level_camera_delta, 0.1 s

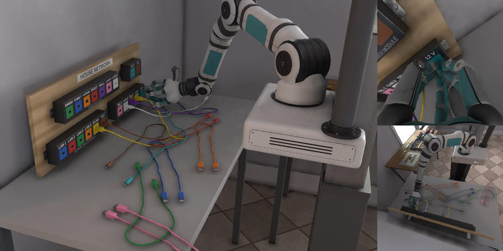R -147 644 1719, -89 32 32, 30 95 -11, 21, tips 0 -19 147, 18 -6 147, 11 15 147, -11 15 146, -18 -6 146. Base. Camera 707, 1 41 91, 100 -3 0

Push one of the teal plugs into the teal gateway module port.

R502501499501500501499t500500500i500500500m500500500r501499500l500500500 B500500500
